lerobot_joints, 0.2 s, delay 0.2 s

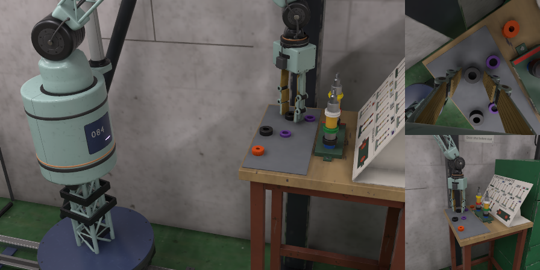R joints -25 44 104 0 32 -38, 730 322 892, 0 0 -100, 89 -46 0, 59. Torso joints 144. Base. Camera 1267 -1086 1653, -47 73 -49, 86 51 -5
{"j1.pos": -24.7, "j2.pos": 44.2, "j3.pos": 104.1, "j4.pos": 0.0, "j5.pos": 31.7, "j6.pos": -38.1, "grip.pos": 34, "t1.pos": 144.2, "forward.pos": 0.0, "left.pos": 0.0, "turn_left.pos": 0.0}

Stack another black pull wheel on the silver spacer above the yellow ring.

{"j1.pos": -24.7, "j2.pos": 44.1, "j3.pos": 104.2, "j4.pos": 0.0, "j5.pos": 31.7, "j6.pos": -38.1, "grip.pos": 21, "t1.pos": 144.3, "forward.pos": 0.0, "left.pos": 0.0, "turn_left.pos": 0.0}
